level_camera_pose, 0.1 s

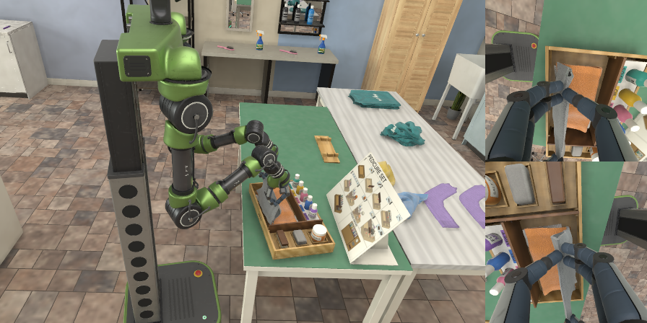R 192 900 1066, -1 100 0, -98 -1 -21, 0, tips 0 -14 143, 12 1 145, -12 2 145. L 163 900 1253, 0 100 0, 98 0 20, 0, tips 0 3 143, 12 -12 144, -12 -11 146. Base. Camera 1866, 4 56 83, 100 -7 0
R548725517499600500402499479000t500500500i500500500m500500500 L541725563500600500598500520000t500500500i500500500m500500500 B500500500

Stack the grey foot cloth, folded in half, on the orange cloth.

R552727517500600500402500479000t500516492i500487494m500486492 L545727564500600500598500520000t500484491i500509497m500516494
